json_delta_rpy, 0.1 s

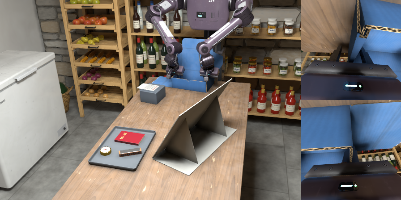R 394 -116 865, -56 1 -83, -2 -100 0, 2. L 401 106 874, -53 1 -85, -2 -100 0, 56. Base. Camera 2254 529 1694, -81 -37 -45, -39 92 -6

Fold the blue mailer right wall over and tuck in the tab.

{"right": {"grip": 0.00}, "left": {"grip": 0.14}}
